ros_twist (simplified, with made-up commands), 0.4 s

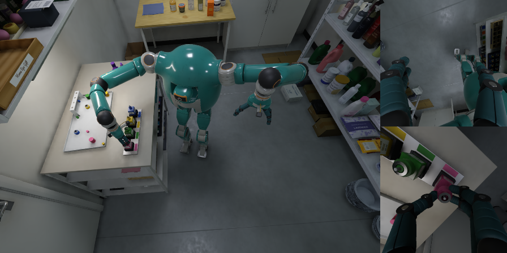R 487 -270 963, 0 1 -100, 54 84 1, 19, tips 0 -18 145, 12 18 146, -12 18 146. L 308 388 1193, 0 0 -100, 0 -100 0, 126, tips 0 75 145, 12 -74 147, -12 -74 147. Base. Camera 818 278 1874, -49 -19 -85, -28 96 -5

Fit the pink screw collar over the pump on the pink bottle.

right_twist: {linear: {x: -0.004, y: 0.004, z: -0.001}, angular: {x: 0.01, y: 0.03, z: -1.66}}
right_gripper: {position: 0.004}
right_thumb: {thumb_x: 0.000, thumb_y: 0.000, thumb_z: 0.000}
right_index: {index_x: 0.000, index_y: 0.000, index_z: 0.000}
right_middle: {middle_x: 0.000, middle_y: 0.000, middle_z: 0.000}
left_twist: {linear: {x: 0.000, y: 0.000, z: 0.000}, angular: {x: 0.00, y: 0.00, z: 0.00}}
left_gripper: {position: 0.126}
left_thumb: {thumb_x: 0.000, thumb_y: 0.000, thumb_z: 0.000}
left_index: {index_x: 0.000, index_y: 0.000, index_z: 0.000}
left_middle: {middle_x: 0.000, middle_y: 0.000, middle_z: 0.000}
cmd_vel: {linear: {x: 0.000, y: 0.000}, angular: {z: 0.000}}
